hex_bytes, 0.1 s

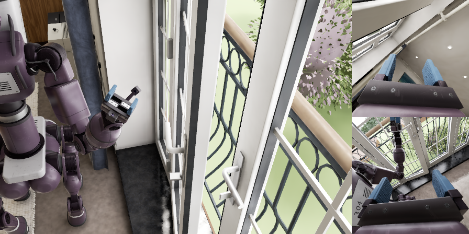R -730 684 762, 96 28 3, -4 24 -97, 94. L -144 629 807, 32 -85 -43, -85 -45 26, 64. Camera 1862, 2 66 75, 100 -2 0

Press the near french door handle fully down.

8008007FF8008008000007FA7B17B292687175951B
